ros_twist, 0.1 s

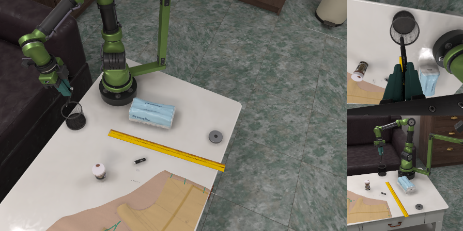R 116 -206 233, 12 22 -97, -90 44 -1, 9. Camera 818 -145 1091, -47 26 -84, 36 93 8

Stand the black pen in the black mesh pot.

twist: {linear: {x: -0.021, y: 0.003, z: -0.091}, angular: {x: 0.00, y: 0.00, z: -0.09}}
gripper: {position: 0.000}
